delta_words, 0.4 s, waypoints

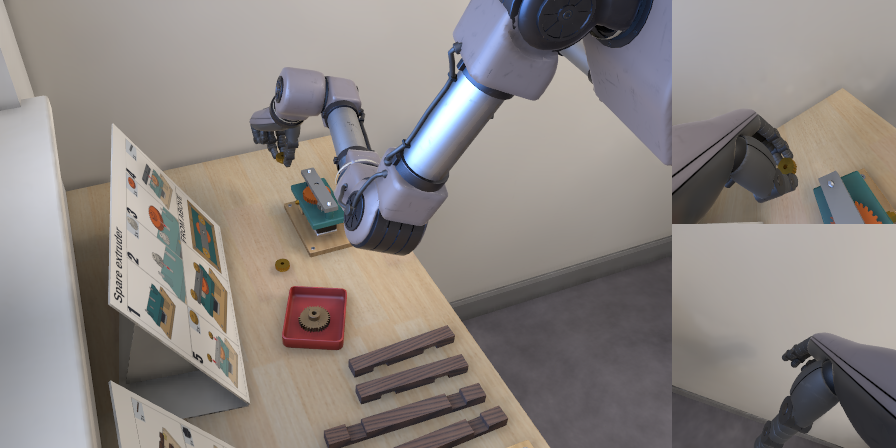R 316 747 1295, 0 100 0, -20 0 98, 96, tips 15 -12 123, 26 105 124, 5 106 125, -16 106 122, -40 102 103. L -101 743 1077, -2 100 1, 49 2 -87, 18, tips 14 -28 124, 22 -61 126, 5 -61 125, -12 -42 56, -28 -39 51. Base. Camera 1720, 0 65 76, 100 0 0

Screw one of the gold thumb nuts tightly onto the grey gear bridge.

R right 0 tipaway 0 L right 50 down 3 near 13 ccw 2 close 15t503478493i499513496m500509497r500500500l500500500 B500500500
